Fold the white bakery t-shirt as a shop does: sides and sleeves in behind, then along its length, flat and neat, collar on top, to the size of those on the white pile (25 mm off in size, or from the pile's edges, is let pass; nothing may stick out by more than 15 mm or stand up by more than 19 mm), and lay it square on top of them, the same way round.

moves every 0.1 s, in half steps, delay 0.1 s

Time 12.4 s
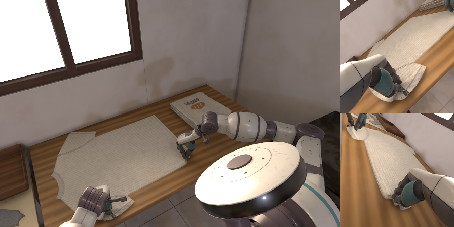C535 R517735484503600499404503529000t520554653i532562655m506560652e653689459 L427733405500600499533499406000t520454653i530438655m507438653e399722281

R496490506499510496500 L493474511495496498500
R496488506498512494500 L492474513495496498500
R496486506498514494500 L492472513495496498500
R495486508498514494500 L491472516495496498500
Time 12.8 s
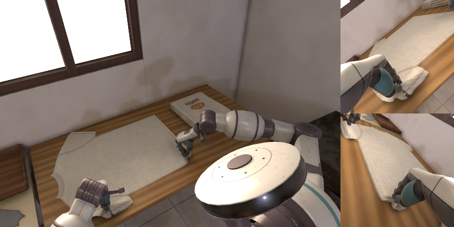C535 R516733485506600497407507537000t520554653i532562655m506561652e650688461 L425727407502600495536494407000t520454653i530438655m507438653e397721289

R493488509498514494500 L490472519494496500500
R493488511498514494500 L489472521493496498500
R494488513498514494500t502498500i498503500m499504502 L487470524493496498500
R493486511497516492500 L484470525493496498500
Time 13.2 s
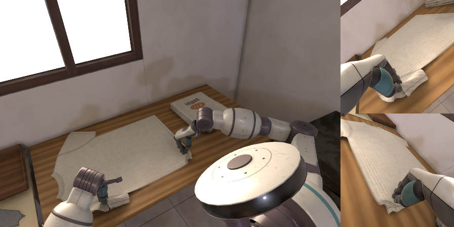C535 R515730486509599494412511546000t520554653i532562655m506561652e646687463 L423722410504600491538490408000t520454653i530438655m507438653e396720297

R491486512497516492500t501498500 L484470527493496498500e487468541
R490486514497516492500t502509496i499493497m500499499 L483472530494496496500e482452532
R490486514495518493500 L481472530494496496500e481450530
R491490516495518493500t502507498i500495498m501498499 L480474533493494498500e484456533
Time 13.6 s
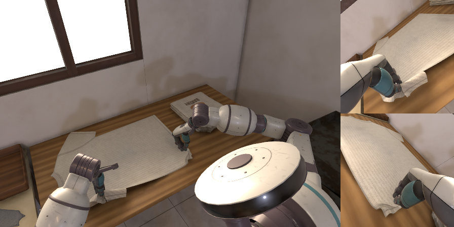C535 R513727489514599490420517557000t520553652i530565655m505564654e639686466 L419714417507599485541484410000t520454653i530438655m507438653e393711308

R490490519496518495500t502502500i500498500m500500501 L477474536493494498500e489462540
R490488519496518495500t501501500i500499500 L478478538494494496500e493466539
R490490519495518493500 L476482539494494496500e492462537
R487492517495518493500t501500499i500499499 L476482539495494498500e495466540
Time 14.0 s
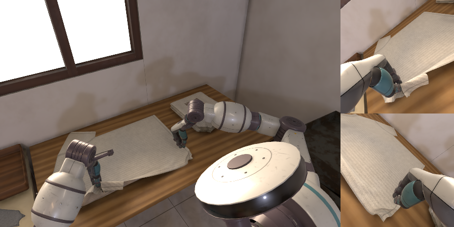C535 R511724493516597484429523567000t520552653i530565655m505564655e633684469 L415709425510597480545478413000t520454653i530438655m507438653e391703317

R488494519495518493500t501501499 L477486536495496498500e498472537
R492494513497512497500t501502499 L485492524497498497500e499482522
Rt501503499
L502500499501500502500
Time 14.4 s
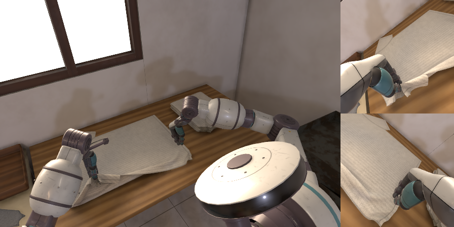C535 R509723496518596479437528573000t520551652i530565654m505564654e629683470 L411707431513596477546473415000t520454653i530438655m507438653e391699322

Ri500498500
hold
hold
hold
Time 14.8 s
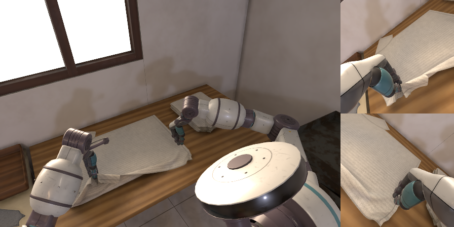C535 R510723496518596479438527573000t520551652i531565655m505564654e629684470 L411707431512597477546474415000t520454653i530438655m507438653e391699322

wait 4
Ri500499499
hold
hold
hold
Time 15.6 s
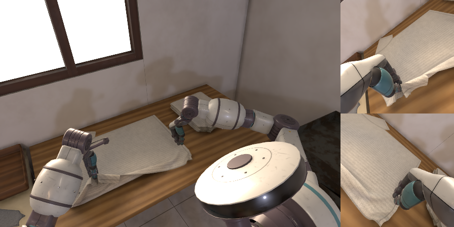C535 R510723496518596479438527573000t520551652i531565654m505564654e629684470 L411707431512597477546474415000t520454653i530438655m507438653e391699322

hold
R502500493503496501500
R505500483503492503500t501498500i500503500m500504500
R507502478504488505500t501485502i501515502m500516501
R506502476505486507500t501473501i500522501m499523502
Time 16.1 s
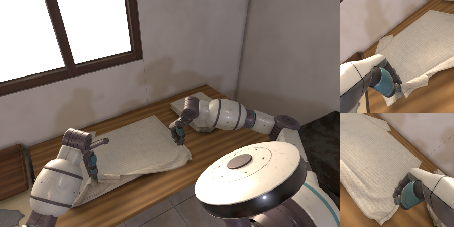C535 R510723494517597481434525571000t520551652i531566654m505565654e632684469 L411707431512597477546474415000t520454653i530438655m507438653e391699322

R506504475505484507500t501473500i499522500m500524500
R506506476505484507500i499517499
R507508478505484507500t500493500m501508499e530500489
R507508478505482509500i500504500
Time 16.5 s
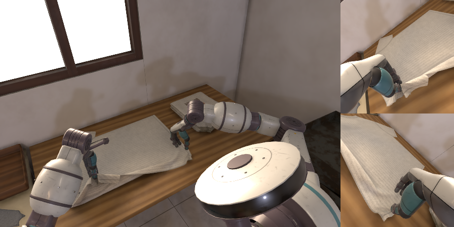C535 R511724489514598487425519563048t521523653i530591655m505591655e638685467 L411707431512597477546474415000t520454653i530438655m507438653e391699322

R506510481505482509500
R505512483505482509500
R504514488505482509500
R505514490503482509500
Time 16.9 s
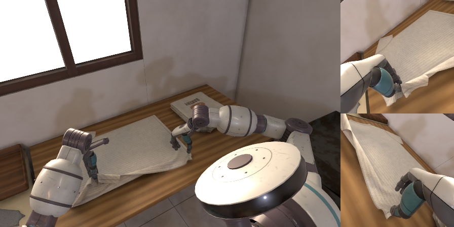C535 R512727485509599494416511553051t521522653i530594655m506593655e644687464 L411707431512597477546474415000t520454653i530438655m507438653e391699322

R504514492503484508500
R502514495504488505500
R501512496504488505500
R501512497502490506500
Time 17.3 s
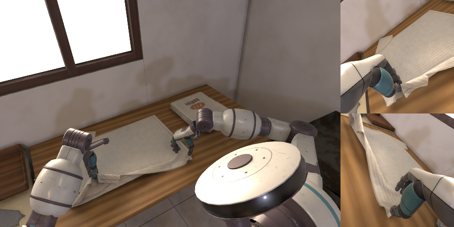C535 R513730484505600498410505543050t521522653i530593655m506593655e648688462 L411707431512597477546474415000t520454653i530438655m507438653e391699322

R502512499
R501512502 L500500500
R500514500
R500516500
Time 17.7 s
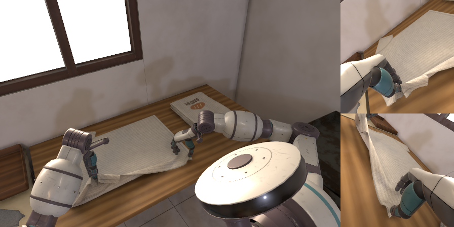C535 R513732484503600498409503541050t521522653i530593655m506593655e649689461 L411707431512597477546474415000t520454653i530438655m507438653e391699322

R500518500
R500518500
R500516500
R500510500
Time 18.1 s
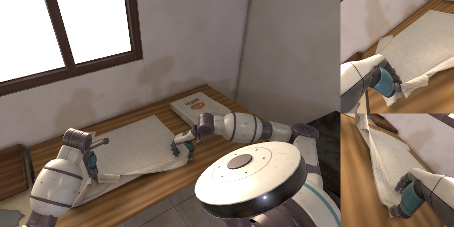C535 R513736483503600498409503541050t521522653i530593655m506593655e649691461 L411707431512597477546474415000t520454653i530438655m507438653e391699322

R500510500i499500500m500501500
hold
hold
R503508501
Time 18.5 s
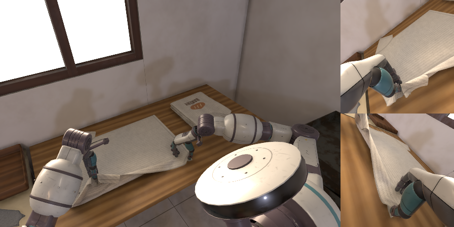C535 R513736483502600499409502541050t521522653i530593655m506593655e649691461 L411707430512597477546474415000t520454653i530438655m507438653e391699322

Rt500503500i500498500m500498500
R499508503t500506500i500495500m500495500
R497508503
R497508503t500505500i500495500m500495500
R497508503t500505500i500495500m500495500
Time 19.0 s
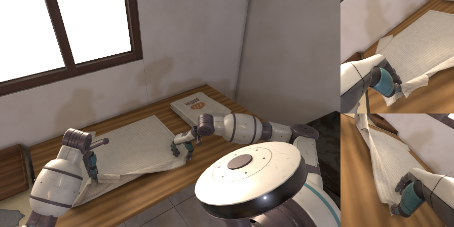C535 R512736484502600498409502541040t521528653i530589655m506588654e648691461 L411707430512597477546474415000t520454653i530438655m507438653e391699322

R497508503i500495500m500495500e493494505
R496508501t500505500i500495500m500495500
R496508501t500505500i500495500m500495500
R496508501t500505500i500495500m500495500
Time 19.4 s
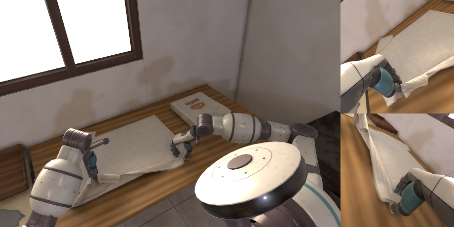C535 R511736484502600499409502541030t521533654i530584655m506582655e647690462 L411707431512597477546474415000t520454653i530438655m507438653e391699322

R496508501t500505500i500495500m500495500
R496508501t500505500i500495500m500495500
R496508501t500506500i500495500m500495500
R496508501t500506500i500495500m500495500
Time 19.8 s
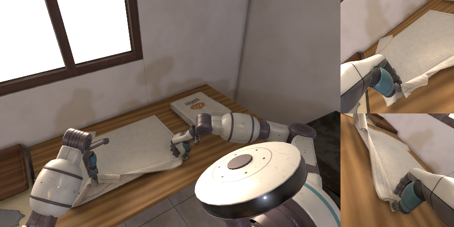C535 R510736485502600498409502541019t521538654i530578655m506577655e646691462 L411707431512597477546474415000t520454653i530438655m507438653e391699322

R496508501t500506500i500495500m500494500
R496508501t500506500i500495500m500494500
R496508501t500506500i500495500m500494500
R496508501t500506500i500495500m500494500
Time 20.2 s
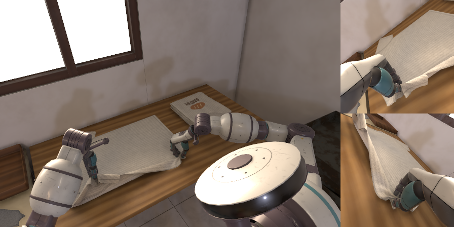C535 R508736485502600498409502541006t521545654i530572655m506570655e645691463 L411707431512597477546474415000t520454653i530438655m507438653e391699322

R496508501t500506499i500495500m500494499
R496508501t500507499i500494500m500494499
Rt500503499i500494500m500493499
Ri500493499
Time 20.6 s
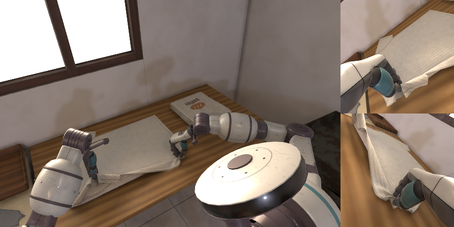C535 R508736486502600498409503541001t521546655i530568656m506566656e644691463 L411707431512597477546474415000t520454653i530438655m507438653e391699322

Rt501517495i500491496m500494497
Rt503531489i499484493m501491495
R502508499t504541483i499478489m501488493
hold
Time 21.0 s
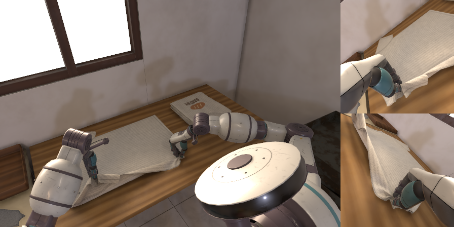C535 R508736486502600498409503541000t521546654i529567655m505566655e644691463 L411707430512597477546474415000t520454653i530438655m507438653e391699322

hold
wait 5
R501504502500502500500
R501500504501506502500
R499496504500508500500
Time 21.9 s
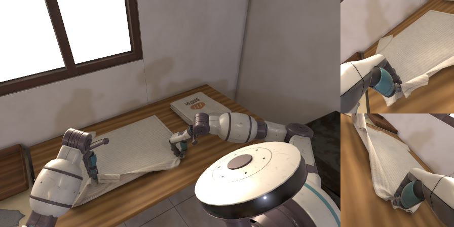C535 R508736486502600499409503541000t519547654i526567655m504565655e644691463 L411707431512597477546474415000t520454653i530438655m507438653e391699322

R497492503499510496500
R495490504498512494500
R495488504498510494500
R496486506497510492500
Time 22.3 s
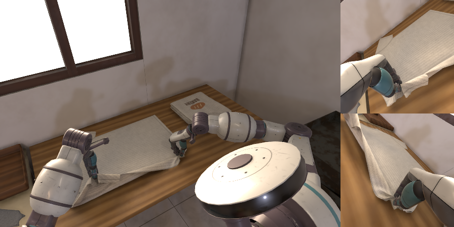C535 R507735487505600497413505548000t519547654i526567655m504565655e641691464 L411707431512597477546474415000t520454653i530438655m507438653e391699322

R496486508495512493500
R495486508495514493500
R495486508495514493500
R493486509495514493500
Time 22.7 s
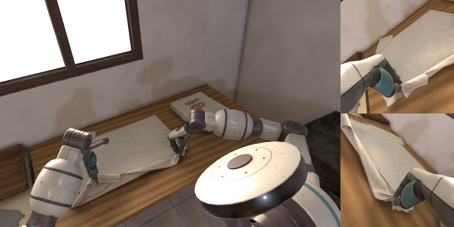C535 R506731488509599493418511556000t519547654i526567655m504565655e636689467 L411707431512597477546474415000t520454653i530438655m507438653e391699322

R493486511495516493500
R492486513495516491500
R492486513495516491500
R492488513495516491500
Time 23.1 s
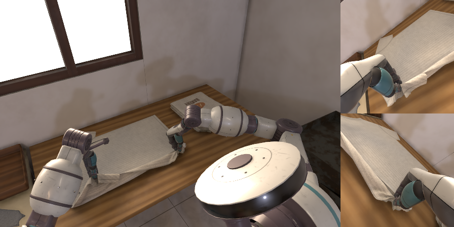C535 R505728490513598488426518564000t519547654i526567655m504565655e630688469 L411707431512597477546474415000t520454653i530438655m507438653e391699322

R493490515495516491500
R491490516495516493500e472486510
R490492514494516494500e474486510
R495494510496510495500
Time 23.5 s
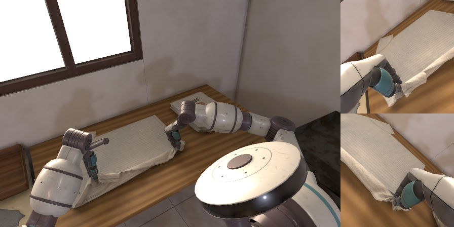C535 R503726493517597481435525572000t519547654i526567655m504565655e624685471 L411707431512597477546474415000t520454653i530438655m507438653e391699322

R497498503499504498500 L500500500
hold
hold
hold
